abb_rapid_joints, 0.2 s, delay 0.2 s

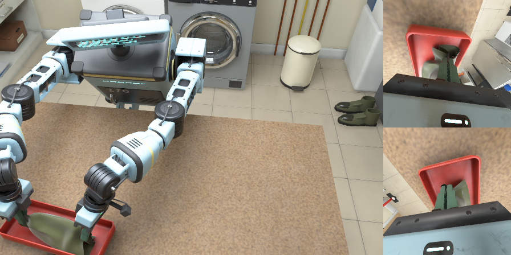R joints 134 9 -101 33 101 -89 -57, 720 -185 53, 6 -1 -100, -98 17 -6, 4. L joints 129 -1 -87 30 96 -72 -72, 755 23 62, 29 -30 -91, 93 -15 35, 3. Torso joints 279. Base. Camera 1219 374 995, -71 -8 -70, -11 99 1
T_ROB_R: MoveAbsJ [134.3,9.5,-101.4,33.4,101.5,-89.4,-56.7], vmax, fine, tool0;
T_ROB_R: g_MoveTo 3.7;
T_ROB_L: MoveAbsJ [129.5,-1.0,-86.5,29.7,96.0,-71.7,-71.9], vmax, fine, tool0;
T_ROB_L: g_MoveTo 3.0;
Set_torso [278.5];
Set_base [0.0,0.0,0.0];

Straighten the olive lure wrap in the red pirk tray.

T_ROB_R: MoveAbsJ [135.5,7.5,-100.7,29.2,100.8,-90.9,-58.8], vmax, fine, tool0;
T_ROB_R: g_MoveTo 0.0;
T_ROB_L: MoveAbsJ [131.1,-0.4,-85.8,31.1,95.2,-71.5,-71.0], vmax, fine, tool0;
T_ROB_L: g_MoveTo 0.0;
Set_base [0.1,-0.1,0.0];
